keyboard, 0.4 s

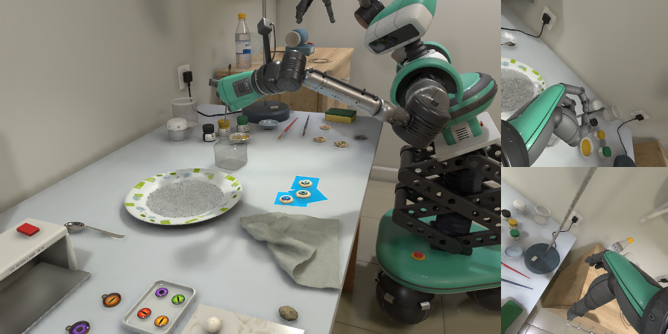R 222 91 1409, 0 100 0, -93 0 37, 96, tips 15 -12 123, 21 106 124, 4 106 125, -13 107 122, -28 104 102. L -63 210 930, -20 29 94, 94 -22 27, 0, tips 19 -37 106, 25 -51 107, 6 -45 63, -10 -43 56, -22 -42 51. Camera 414, -1 42 91, 100 3 0

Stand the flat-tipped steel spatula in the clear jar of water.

L> d1 f10 s1 k6 q1 l8
